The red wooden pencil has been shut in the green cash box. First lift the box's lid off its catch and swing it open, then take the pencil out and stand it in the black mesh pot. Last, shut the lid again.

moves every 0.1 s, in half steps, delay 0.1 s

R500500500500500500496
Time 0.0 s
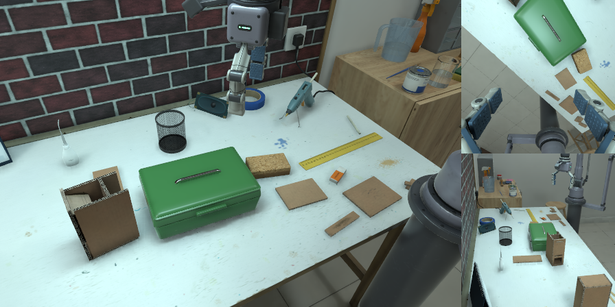C541 R510568368500600501530499595106

R495520496501508502500
R490550493503522505492
R485570489505532507500
R482576488505534507496
R482576488506534505500
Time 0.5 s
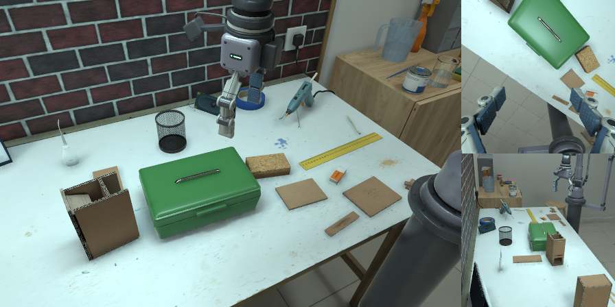C541 R507579366497600504546498589096

R482576488506534505496
R483576490505534507500
R483576490505534507496
R484576492505534507500
R484576492505534507500
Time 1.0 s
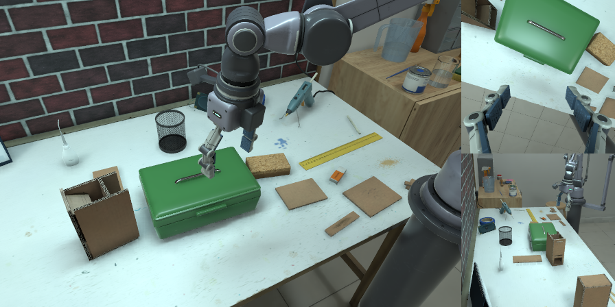C541 R502600363493599511572497570087

R484576494505534507500
R484576494506534505500
R486576498505532507500
R490572503503526505500
R492550503502518503500
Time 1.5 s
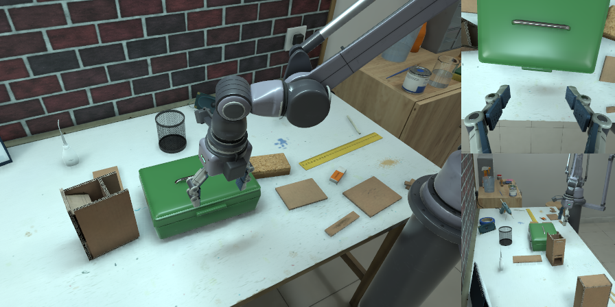C541 R498621362491598518590500544087

R497520502
R500504500
hold
R500500500500500500497
R497512502
R493536507
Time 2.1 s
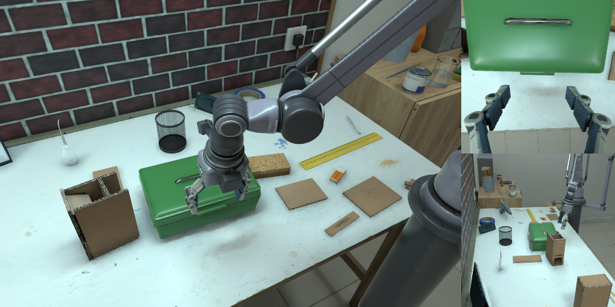C541 R497625362491598519592500539087

R493546510
R494540509
R496530508
R497522507
R498514504
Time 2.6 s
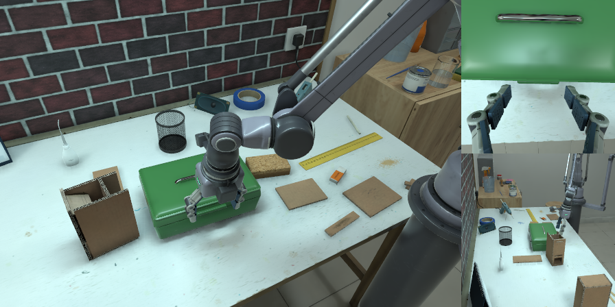C541 R496635364491598519592500539084

hold
hold
R500500500500500500460
R500500500500500500460
R500500500500500500460
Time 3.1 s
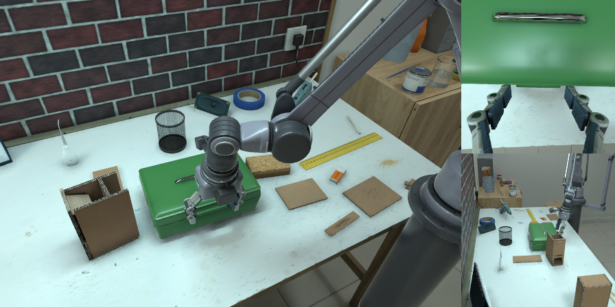C541 R496637365491598519592500539083

R500500500500500500460
R500500500500500500490
R500500500500500500490
R500500500500500500490
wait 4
R500488500499500498500
R500474503496500498500
R497450507493500497500
R495430513490500497500
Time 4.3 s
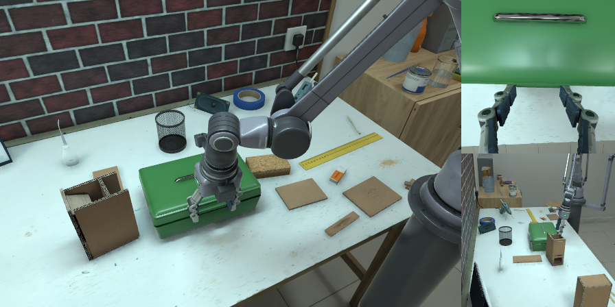C541 R496634365492598517592500539070

R489416525489500495500
R484412536487500495500
R478412548487500495500
R474418556487500495500
R469428566487500495500
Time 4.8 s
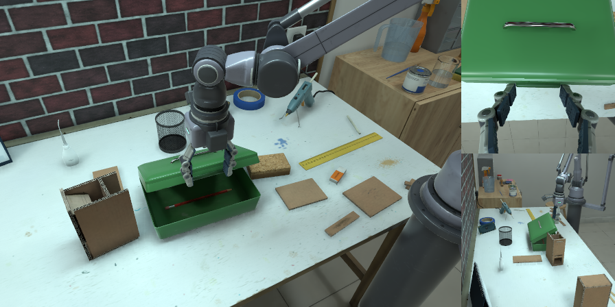C541 R493613373498600505592500539070

R465438572487500495500
R463446578488500497500
R460458585488500497500
R458470589487500495500
R456480590488500494500
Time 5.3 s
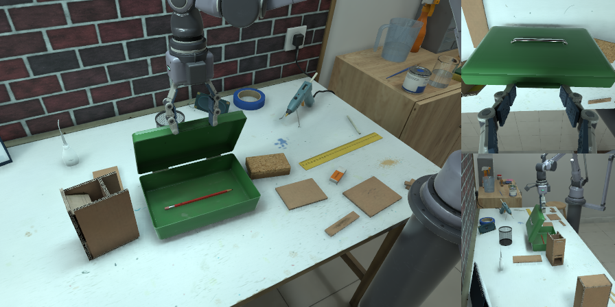C541 R484596393503600491592500539070

R459492583489500495500
R465500574490500497500
R475506557492502499500
R481502543494502499500
R489500523497502500500
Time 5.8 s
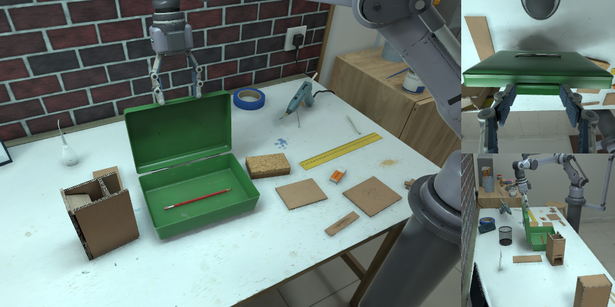C541 R475595413509598481592499540070

R496496508
hold
hold
R500500500500500503512
hold
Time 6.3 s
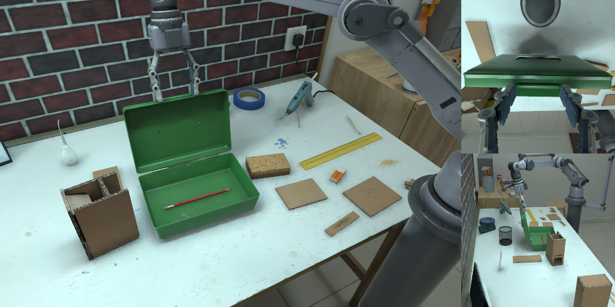C541 R474595416509597479592500540070

R500500500500502500500
hold
hold
hold
R504494482500488500500
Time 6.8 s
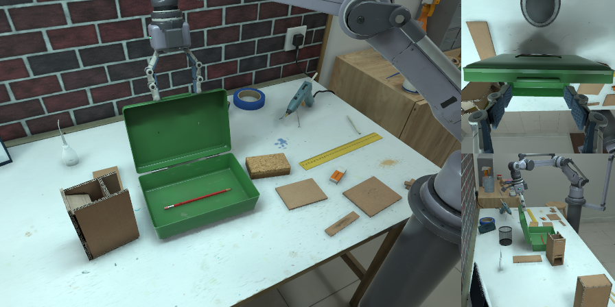C541 R474595416509597479592500539082

R509486464499474498500
R509488454499466498500
R507496455500466497488
R506504454500464497500
R506512457498464497479
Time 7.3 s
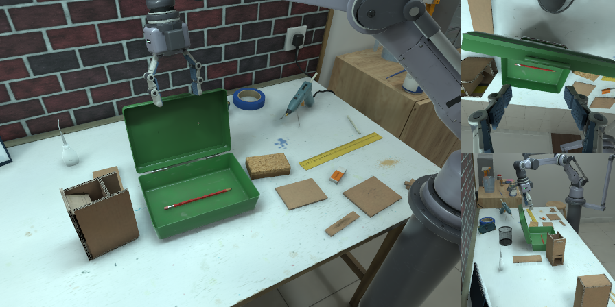C541 R475593407514597481581499558080

R504518458498464497500
R503522459499464498487
R503526463499464498500
R503532466500464497487
R501536470500464497500
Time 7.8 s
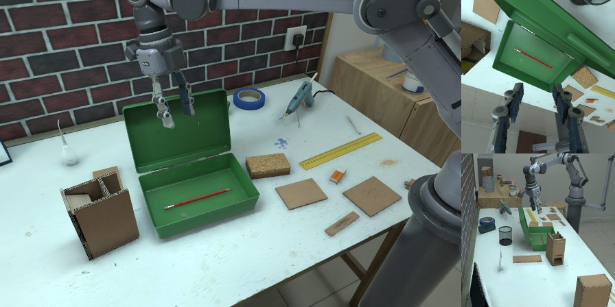C541 R476598396522597486557499582048

R496538471498462497500
R497538475498464497500
R498538477499464498500
R498542480499464498500
R496542481499464498500
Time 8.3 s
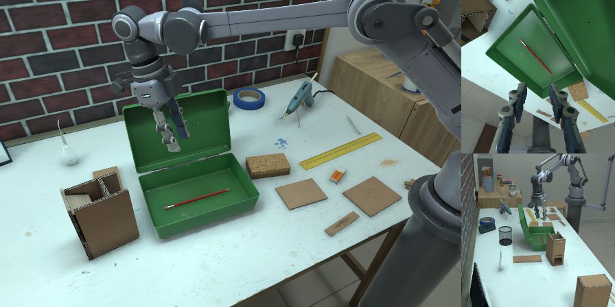C541 R476608389528596494526498597036

R496544483500464497500
R495544486500464497500
R495544489499464498500
R495544489499464498500
R495544489499464498500
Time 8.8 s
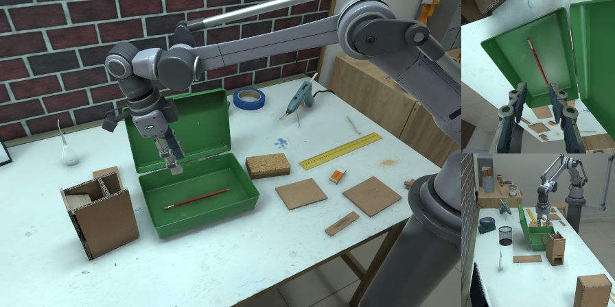C541 R475620385530595504492499600037

R494544492499466498500
R495548493499468498500
R497546495499472498500
R496528498500482497500
R499510498
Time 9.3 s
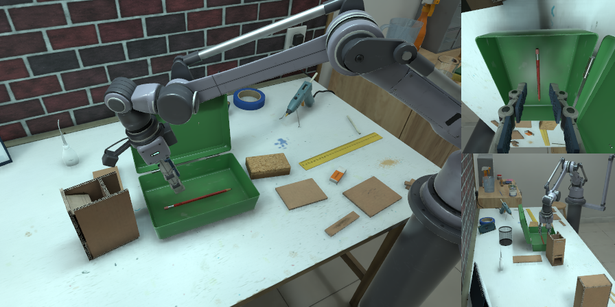C541 R474632383530595512463500593036

R500500500500500500500
hold
hold
hold
R495530496500500500494
R491558494
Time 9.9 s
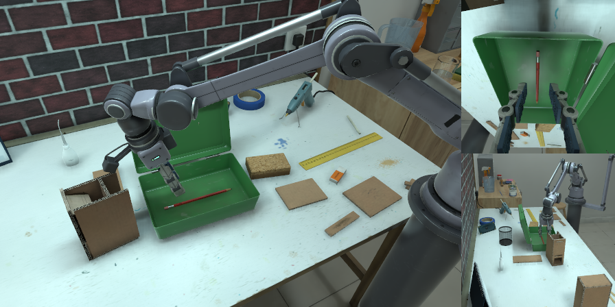C541 R473634383530594513460500592036

R494560495
R499548498
R500534500
R500524500
R500512500
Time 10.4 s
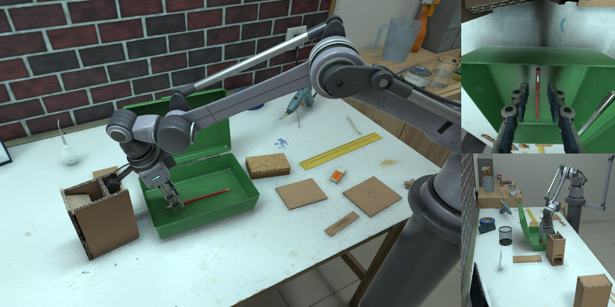C541 R472647382530594513460500592031

hold
hold
R500500500500500500470
hold
hold
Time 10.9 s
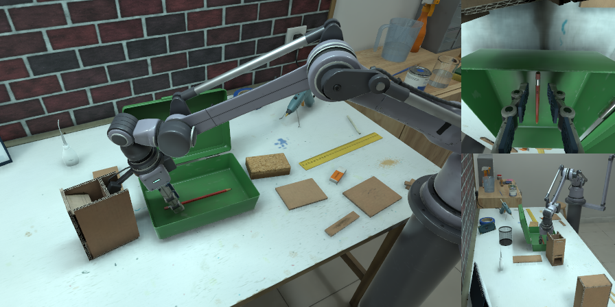C541 R472648382530594513460500592029

hold
hold
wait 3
R505464507
R511428512
R520408520
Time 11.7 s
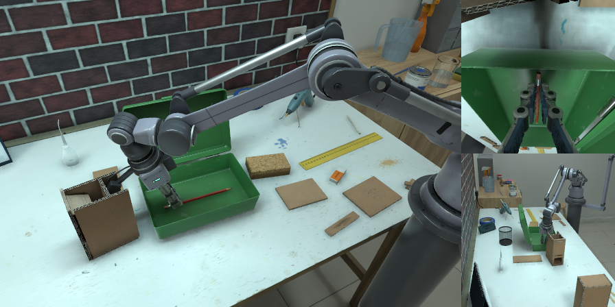C541 R473645382530594513460500592007

R524402527
R530402535
R533406540500500500500
R534410544
R533412550
